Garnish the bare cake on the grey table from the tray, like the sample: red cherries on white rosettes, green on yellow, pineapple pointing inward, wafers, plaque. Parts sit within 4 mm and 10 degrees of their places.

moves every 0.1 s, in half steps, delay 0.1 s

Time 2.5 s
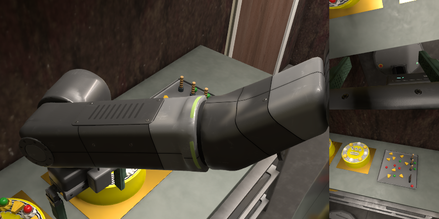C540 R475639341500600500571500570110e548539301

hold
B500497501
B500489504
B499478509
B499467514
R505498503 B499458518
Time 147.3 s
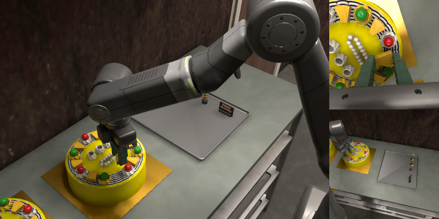C540 R478674399500600501551500414028e548562371

R501514496
hold
R503498500
hold
hold
hold
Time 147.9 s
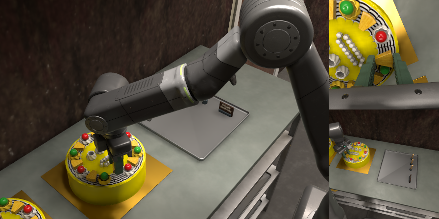C540 R477678397500600500547500412028e546563370

R503498503
hold
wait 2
R503516500
R501530499
R501532499
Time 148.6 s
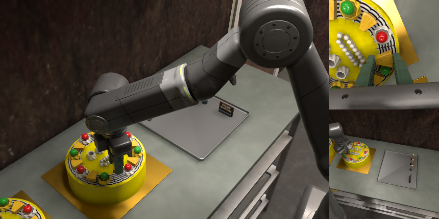C540 R477679397500600500547500412028e545563370

R501524499
R503516500
R501508501500500500507
hold
hold
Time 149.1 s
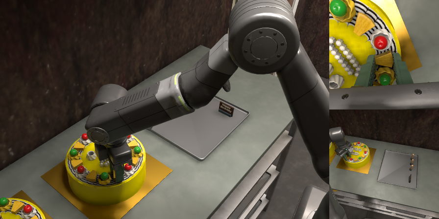C540 R477685397500600500547500412030e542566371

hold
hold
hold
R503482500
R506466503500498500500
R515454519500486500500
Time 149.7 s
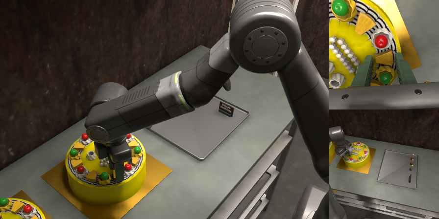C540 R477682397500600500547500412035e544565370

R528452540500474500485
R546458565500470500500
R558470582500470500500
R562482592500470500500
R562488592500470500500
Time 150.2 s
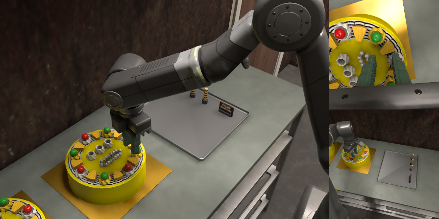C540 R488673413500600500567500426020e552559376

R562494592500470500500
R562498592500468500500
R562500592501468499500
R562502592501470499500
R562506592500470500500
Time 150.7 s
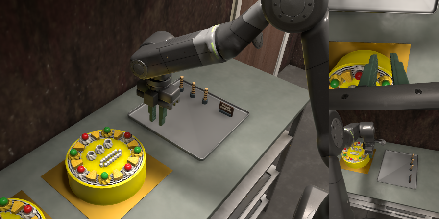C540 R504672438500600500586500448020e559558388

R562508592500470500500
R562508589503470500500
R562510589503468500500
R561512590500468500500
R561514590500470500500
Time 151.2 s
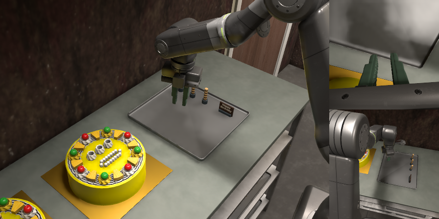C540 R522675466500600500598500478020e565561405

R562516589501470499500
R562516589501470499500
R561520587500470500500
R558524585501470501500
R550524575503468500500
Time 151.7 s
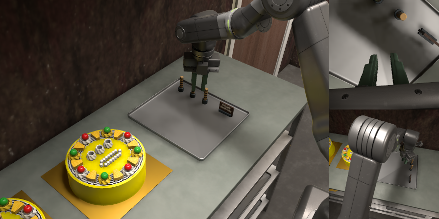C540 R537680488500600499600500503020e569567418

R541524561501470499500
R527522539500480500500
R516520521500490500500
R507510507
hold
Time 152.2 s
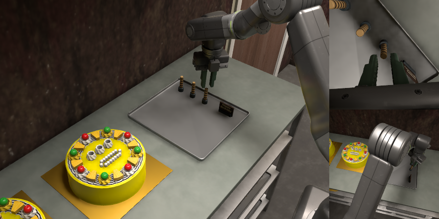C540 R546687500500600499597500522020e571575429

hold
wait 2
R498498496
hold
R500498494
hold
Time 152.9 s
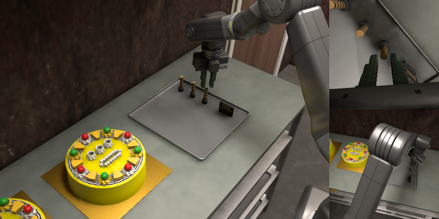C540 R545687500500600500597500522020e571575429

hold
hold
R499512499
R499528499
R499530499
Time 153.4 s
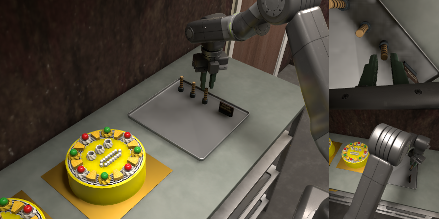C540 R545689500500600499598500522020e571576429

R501522499
R503514497
R501506499
R500500497
hold
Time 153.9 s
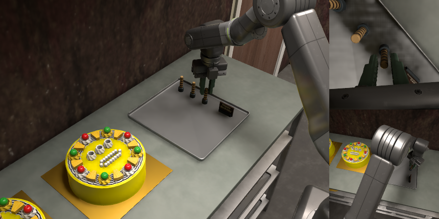C540 R545694500500600500598500522020e569578431

R500498497501500501491
hold
hold
hold
hold
hold
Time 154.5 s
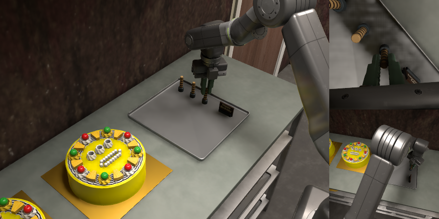C540 R545694500500600500598500522012e569578431

hold
hold
R501478499
R497456494500498500500
R479444475500492500500
R458446455500488500500
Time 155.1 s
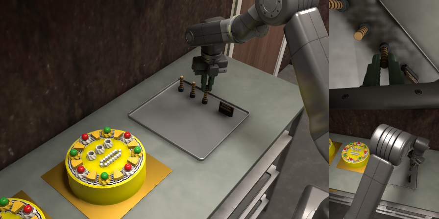C540 R545690500499600500597501523012e570576429

R440450438501486499500
R430456428500484500500
R427462423500484500500
R427466423500484500500
R427468423500484500500
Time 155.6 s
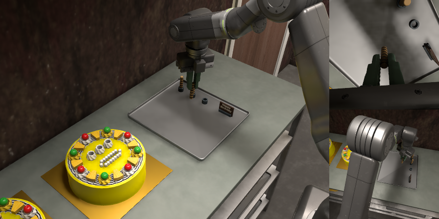C540 R527676482500600501593500537012e565566413

R426468422500486500500
R426470422499486501500
R426472422499484501500
R426474424500484500500
R424478423500484500500
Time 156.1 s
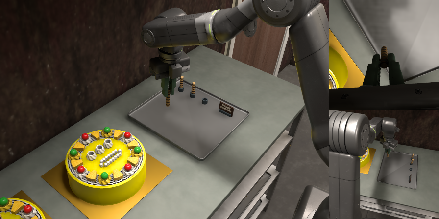C540 R506668461500600500587500550012e558563399

R426480422499486501500
R426480422499486501500
R426480422500484500500
R424484420500484500500
R423488422500484500500
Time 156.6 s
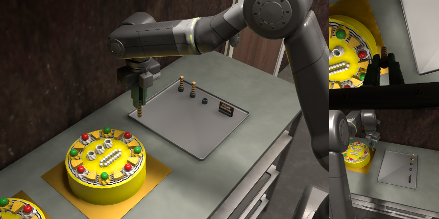C540 R485663440500600500578500562012e551564389

R424490423499486501500
R426496422499486501500
R427502423500484500500
R436512434500484500500
R450522448499486501500
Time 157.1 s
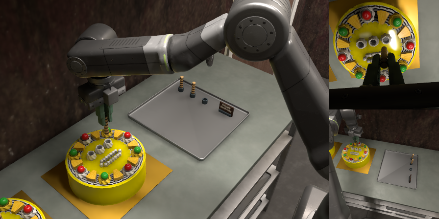C540 R464663418500600501568499573012e540570379

R469526468499490501500
R487524485499494501500
R498514496
hold
hold
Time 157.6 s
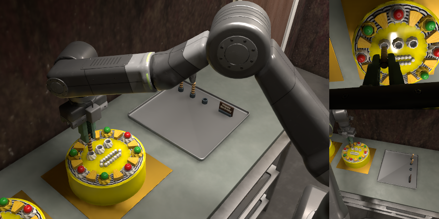C540 R458668412500600500563500577012e536574378

hold
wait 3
R503498503
hold
hold
hold
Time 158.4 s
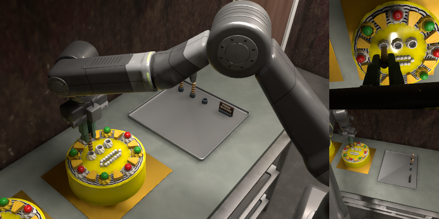C540 R458668413500600500564500577012e536573378

R501506499
R500514497
R501520499
R503520500
R503518500
R503516500
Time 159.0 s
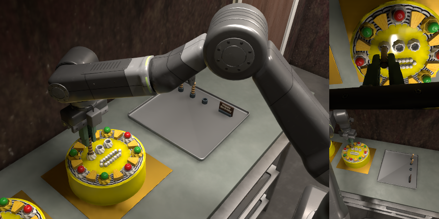C540 R458672413500600500564500577012e535575378

R503510500
R503506500
hold
hold
hold
